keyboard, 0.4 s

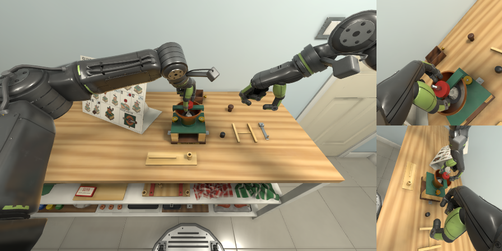R 210 255 325, 0 100 0, -90 1 43, 19, tips 17 23 106, 17 71 108, 6 44 74, -10 40 66, -22 39 59. L 0 317 431, -1 100 0, -26 0 -96, 51, tips 15 -14 125, 24 -80 126, 6 -79 125, -10 -40 63, -22 -39 58. Base. Head 0 46. Camera 497, 0 72 70, 100 0 0

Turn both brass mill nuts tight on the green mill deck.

R> z15 thumb 1 -12 13 index 1 15 13 middle -2 7 23 L> ring 0 0 3 little 0 0 1
